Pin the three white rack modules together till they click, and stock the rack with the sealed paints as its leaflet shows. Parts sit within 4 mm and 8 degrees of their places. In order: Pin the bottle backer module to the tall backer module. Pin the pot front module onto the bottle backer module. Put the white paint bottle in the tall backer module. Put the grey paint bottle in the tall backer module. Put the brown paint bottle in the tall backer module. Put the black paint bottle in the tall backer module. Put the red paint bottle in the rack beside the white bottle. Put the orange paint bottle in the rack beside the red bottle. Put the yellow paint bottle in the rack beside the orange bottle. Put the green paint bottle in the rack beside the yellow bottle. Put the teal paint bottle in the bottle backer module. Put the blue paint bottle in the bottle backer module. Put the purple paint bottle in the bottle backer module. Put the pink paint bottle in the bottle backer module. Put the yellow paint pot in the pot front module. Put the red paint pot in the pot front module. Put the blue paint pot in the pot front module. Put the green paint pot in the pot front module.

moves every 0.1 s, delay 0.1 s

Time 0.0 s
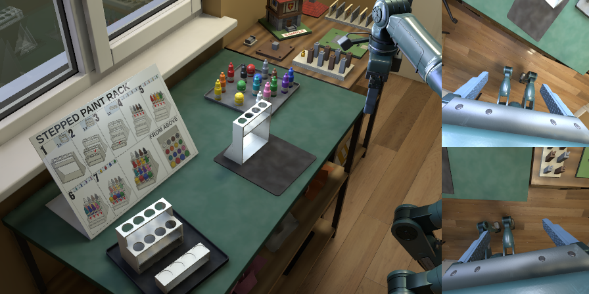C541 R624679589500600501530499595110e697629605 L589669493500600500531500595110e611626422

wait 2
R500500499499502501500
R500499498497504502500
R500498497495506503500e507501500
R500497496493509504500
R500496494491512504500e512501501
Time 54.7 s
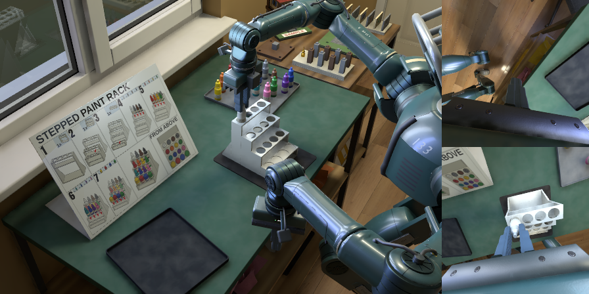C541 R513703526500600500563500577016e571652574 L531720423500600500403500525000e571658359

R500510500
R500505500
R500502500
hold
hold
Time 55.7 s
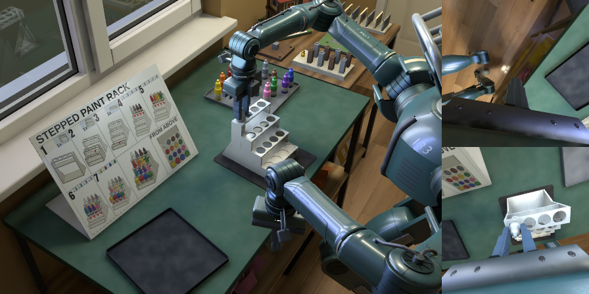C541 R513708526500600500563500577022e571654574 L531720423500600500403500525000e571658359

R500482500e502490497
R502474504e504490499
R503472512e508492503
R505480525
R509493538
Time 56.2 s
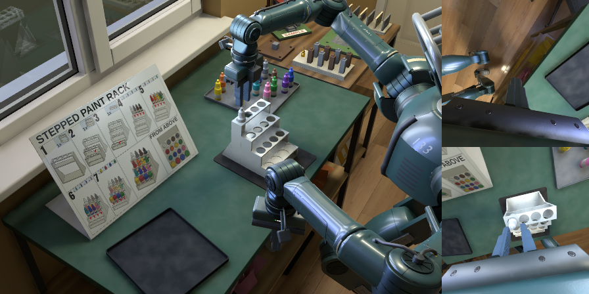C541 R515696531500600500564500577022e575650576 L531720423500600500403500525000e570658359

R512504548
R512511551
R512514550e526515523
R512515551
R512514551
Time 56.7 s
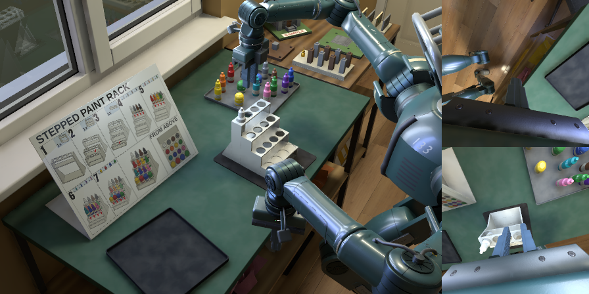C541 R521701558500600500563500577022e589658589 L531720423500600500403500525000e570658359

R512514551
R512514551501500500514
R512514550
R512514551
R511514550
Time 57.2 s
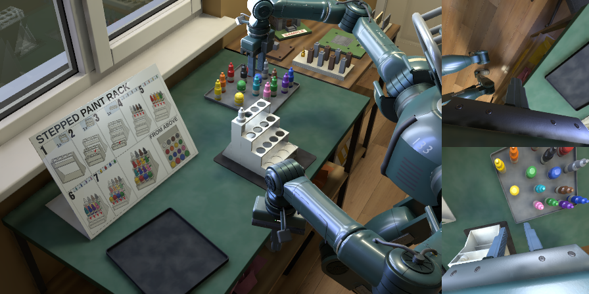C541 R528709586500600500563500577036e601669596 L531720423500600500403500525000e570658359

R512514551
R512514550
R512514551
R511514551
R511514550e503501500
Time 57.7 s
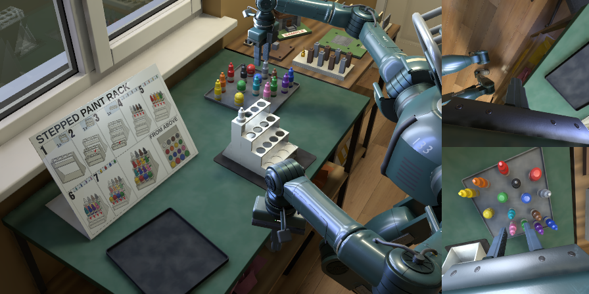C541 R535717614501600499563500577036e606674599 L531720423500600500403500525000e570658359

R511514548e499500500
R510511542501500501500e496499500
R507509532
R503504519
R501502508
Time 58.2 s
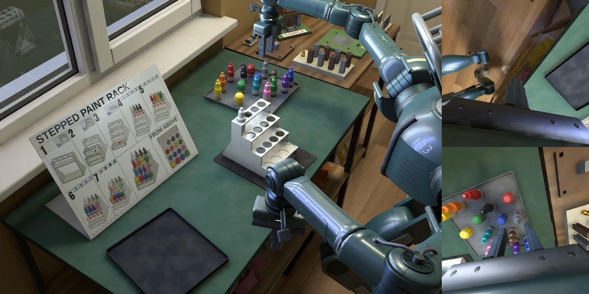C541 R539722633500600500563500577036e605674598 L531720423500600500403500525000e570658359

hold
hold
hold
R500508499
R500516498
R500521499
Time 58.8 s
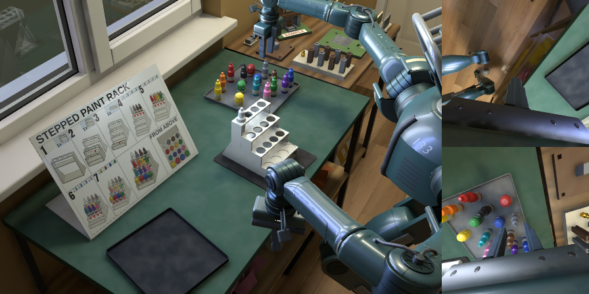C541 R539726634500600500563500577036e606675598 L531720423500600500403500525000e570658359

R500521499
R500519500
R500516500500500500464
R500511500
hold
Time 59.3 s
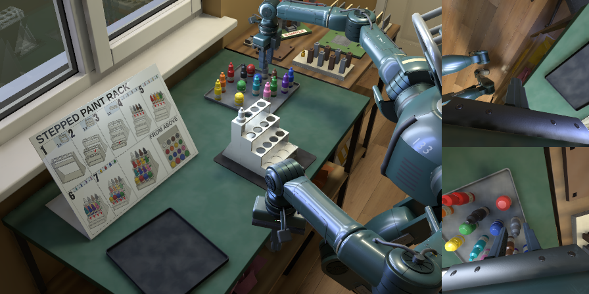C541 R539735633500600500563500577024e606676599 L531720423500600500403500525000e570658359

R500501500
hold
hold
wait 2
R500488500
R500474498
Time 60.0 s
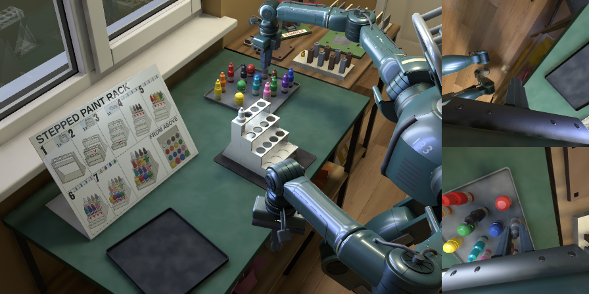C541 R539733633500600500563500577017e606676599 L531720423500600500403500525000e570658359

R498463488
R496457478
R494458468
R493464461
R491473453
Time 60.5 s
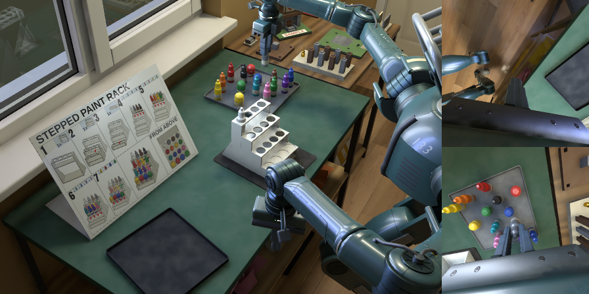C541 R537712620500600501563500577017e607674599 L531720423500600500403500525000e570658359

R490481449
R490484448
R489485447
R489486446e487486495
R490486446
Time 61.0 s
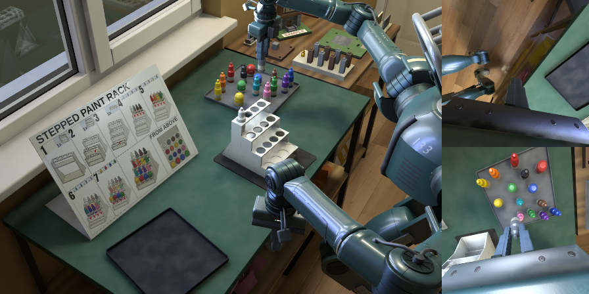C541 R531703592500600501563499577017e603670597 L531720423500600500403500525000e570658359

R490485447
R490485448499500499500
R489485447
R489486447499500500500e478481486
R489489447e478480484
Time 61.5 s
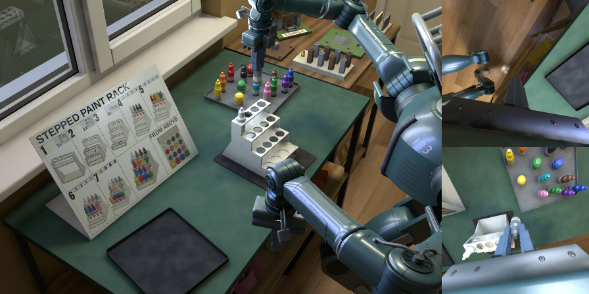C541 R525695563500600501564499577017e592661591 L531720423500600500403500525000e570658359

R490492446e476482482
R490499447e474486480
R490503450e476488480
R492505460
R494504473499500500500
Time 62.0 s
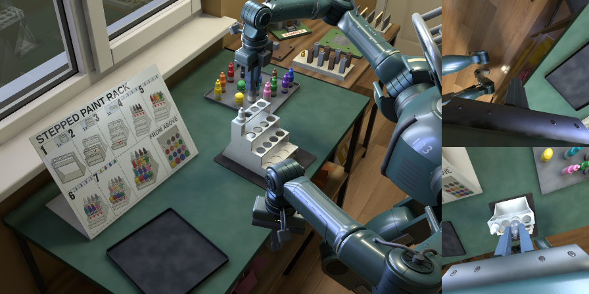C541 R520694537500600501564499577017e579653581 L531720423500600500403500525000e570658359

R497502487
hold
R500500500
hold
R500501500
R498502498
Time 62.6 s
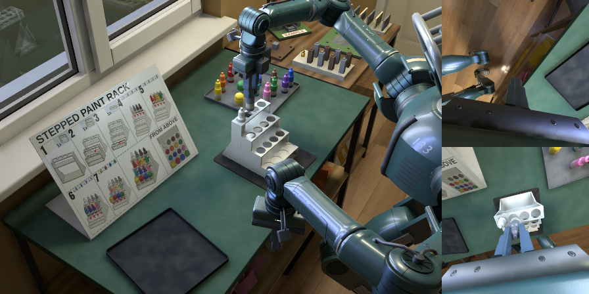C541 R519695533500600500564500577017e577653579 L531720423500600500403500525000e570658359

R497505496
R498508497
R499510499
R500514500
R500518500
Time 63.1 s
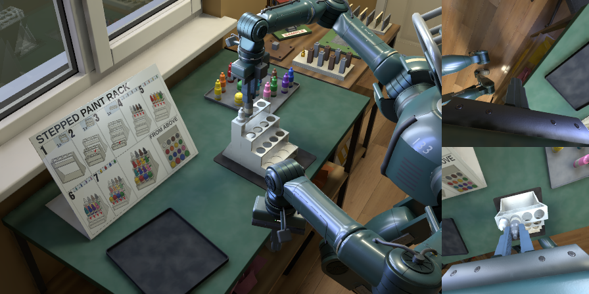C541 R519700532500600500564500577017e576654579 L531720423500600500403500525000e570658359

R500519500
R500517500
R499512500
R500506500
R500502500
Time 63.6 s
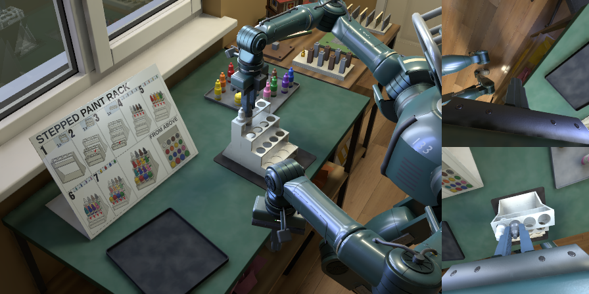C541 R519707532500600500564500577017e576657580 L531720423500600500403500525000e570658359

hold
R500500500
hold
R500500500500500500510
R500500500500500500506
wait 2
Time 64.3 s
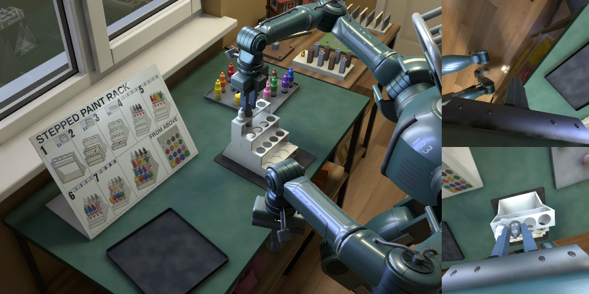C541 R519708532500600500564500577023e576657580 L531720423500600500403500525000e570658359

R500498500
R500487500e501492497
R501476501e503488497
R503472509
R506476520
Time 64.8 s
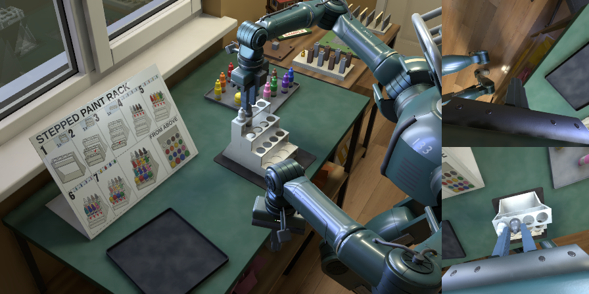C541 R519701532500600500563500577023e577654580 L531720423500600500403500525000e570658359

R511489535
R514503545
R516513551
R516518552
R516520551e533520520
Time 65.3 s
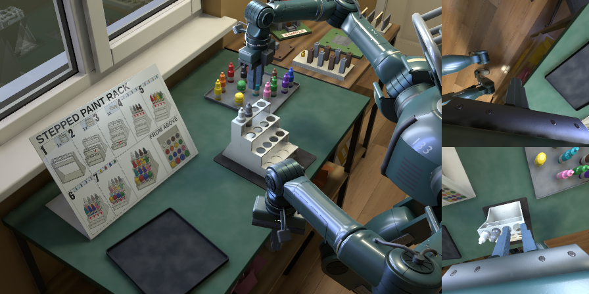C541 R526700554500600499564500577023e591662592 L531720423500600500403500525000e570658359

R516520550
R516519550
R516520551501500500513
R516520550
R516519550
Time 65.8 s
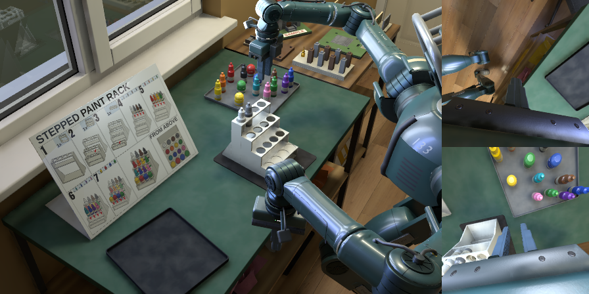C541 R535711582500600500563500577032e607674599 L531720423500600500403500525000e571658359

R515519550
R516520551
R515519549
R515518546
R512515537
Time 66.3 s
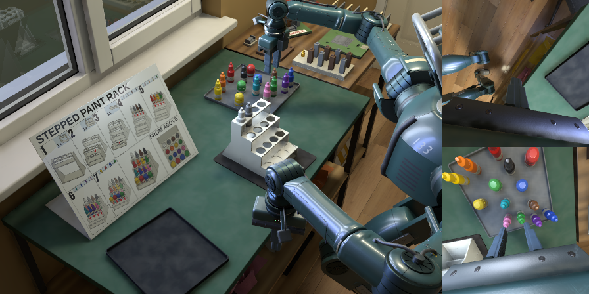C541 R543721609500600499563500577036e617681600 L531720423500600500403500525000e571658359

R508510527
R503505513
R501501503
R500500500
hold
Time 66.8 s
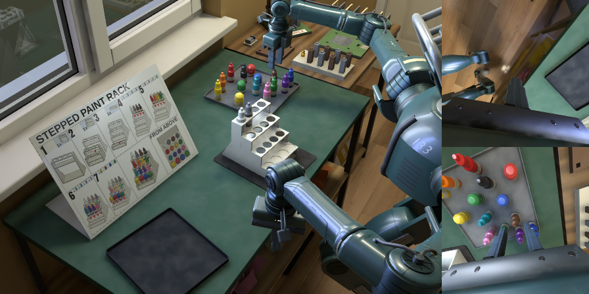C541 R546725618500600500563500577036e618681600 L531720423500600500403500525000e570658359

R500501500
R500510500
R500519500
R499522500
R500519500500500500464
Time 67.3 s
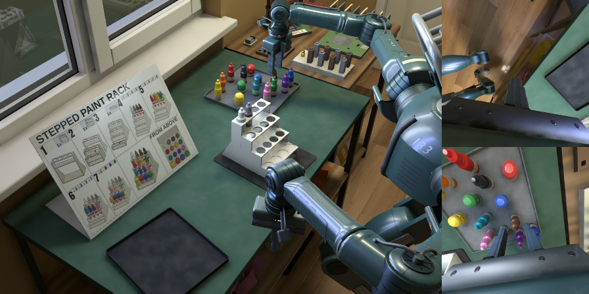C541 R546732618501600500563500577036e618682601 L531720423500600500403500525000e570658359

R500512500
R500506500
hold
hold
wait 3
R500489500
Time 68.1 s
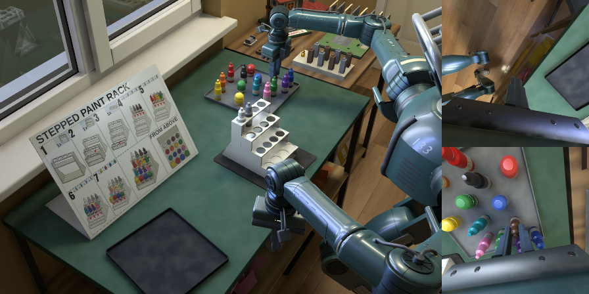C541 R546735618501600500563500577016e619682601 L531720423500600500403500525000e570658359

R500476499
R499462494
R497454488500500500500
R495455479
R493461471
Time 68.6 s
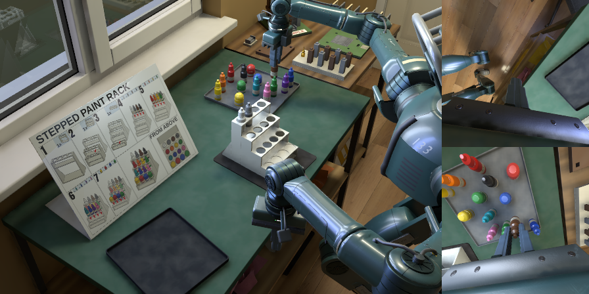C541 R545717615500600500563500577016e616680600 L531720423500600500403500525000e570658359

R490470462
R487479454
R486484450
R487485450
R487485451e479484494
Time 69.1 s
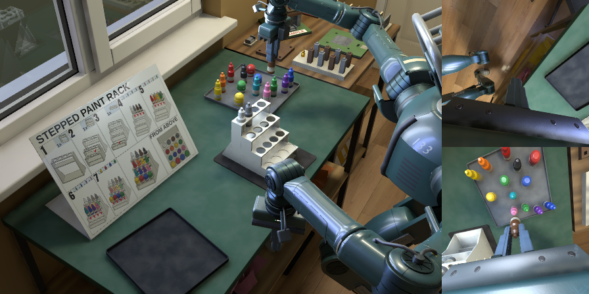C541 R539704592500600501564499577016e607674599 L531720423500600500403500525000e570658359

R487485451
R486484451499500500500
R487485450
R487486450
R486489450
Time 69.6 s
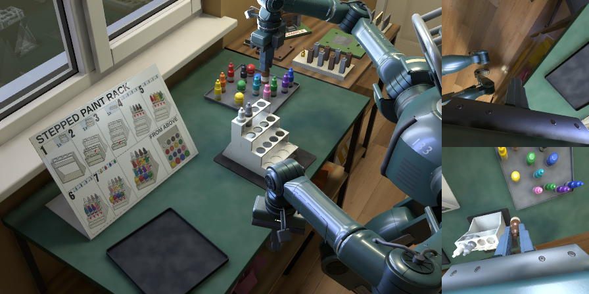C541 R532695565500600500564500577016e594665593 L531720423500600500403500525000e571658359

R486496451e473482483
R487502453
R491504463
R494504475
R496502487
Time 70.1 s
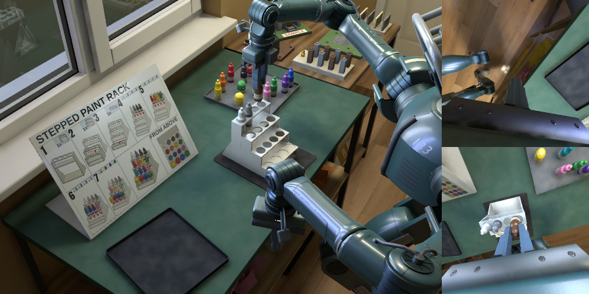C541 R525695541500600500564500577016e582659585 L531720423500600500403500525000e570658359

hold
hold
hold
hold
R499502498
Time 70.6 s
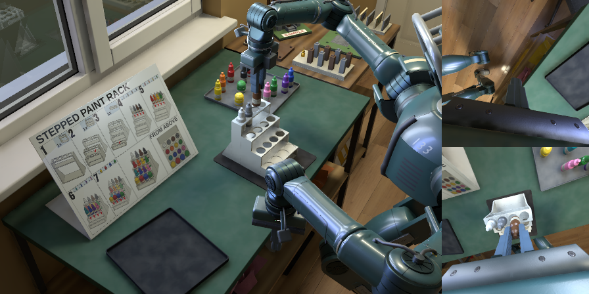C541 R525695539500600500563500577016e581659585 L531720423500600500403500525000e570658359

R497505496
R497508497
R499510499
R501514500
R500518500
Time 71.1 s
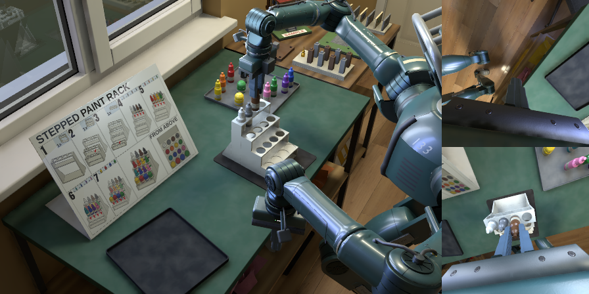C541 R524700538500600500563500577016e581660585 L531720423500600500403500525000e570658359

R499519500
R500518500
R500512500
R500506500
hold
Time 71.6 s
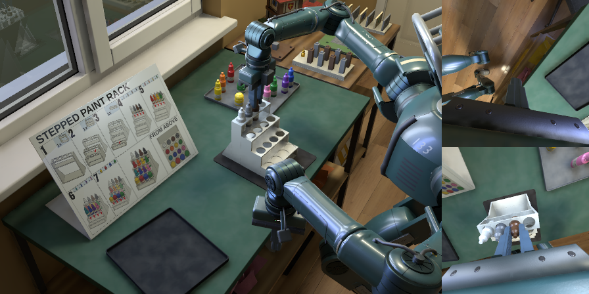C541 R524708538500600500563500577016e581663586 L531720423500600500403500525000e570658359

hold
hold
R500500500500500500510
R500500500500500500506
hold
hold
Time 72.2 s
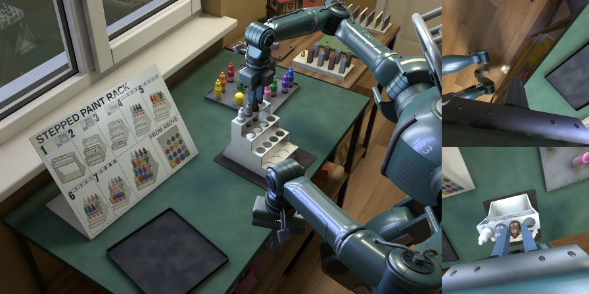C541 R524708538500600500563500577022e581663586 L531720423500600500403500525000e570658359

R500493500
R500482500e500490497
R500474505
R500472514
R499482527
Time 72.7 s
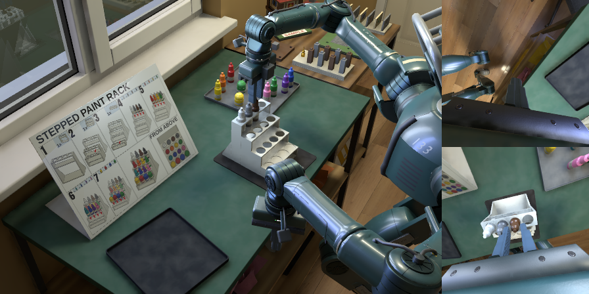C541 R524699540500600500563500577022e582660585 L531720423500600500403500525000e570658359

R498497540
R497510549
R498516552
R498519552e517510511
R497519551
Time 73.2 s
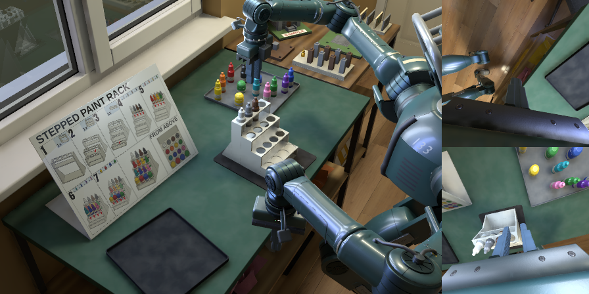C541 R523701563500600500563500577022e590666592 L531720423500600500403500525000e570658359

R497519552
R498520552
R498519551501500500514
R497519551
R497519552
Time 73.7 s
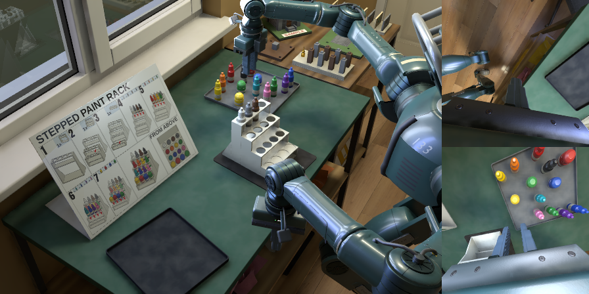C541 R522712591501600500563500577032e595671595 L531720423500600500403500525000e570658359

R497519552500500501500
R497519551e494500497
R497519550
R497515543
R498512532
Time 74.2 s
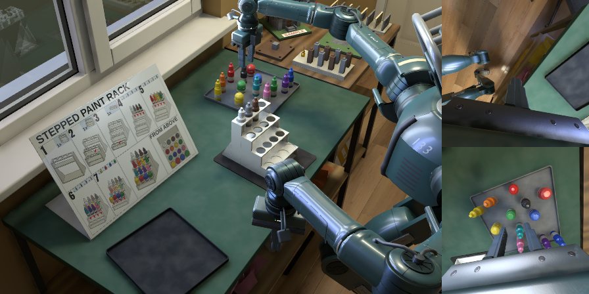C541 R521722619500600499563500577036e589672593 L531720423500600500403500525000e571658359

R498507519
hold
R498500501
hold
hold
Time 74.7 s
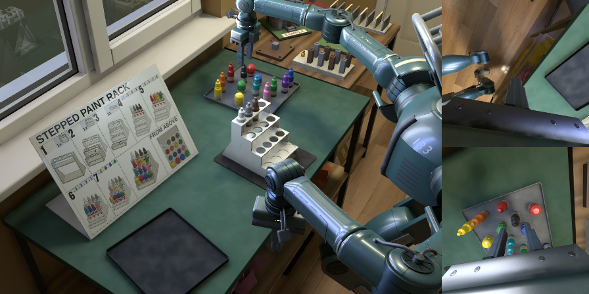C541 R520725626500600500563500578036e586673591 L531720423500600500403500525000e571658359

R499510500
R499519500
R500522500
R500519500500500500464
R500512500
